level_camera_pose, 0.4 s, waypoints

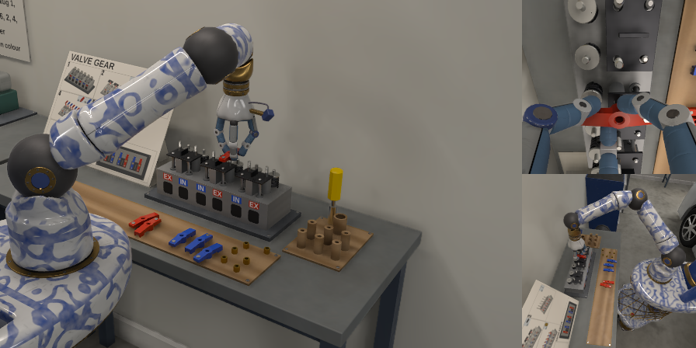R -40 589 1370, 0 100 2, -89 1 -45, 22, tips 0 -18 147, 16 9 147, -18 9 147. Base. Camera 737, 2 43 90, 100 -4 0
R490647593500600502411501455022t500500500i500500500m500500500 B500500500

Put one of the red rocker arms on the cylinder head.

R490651593500600502410501455007t500502499i494499498m508497497
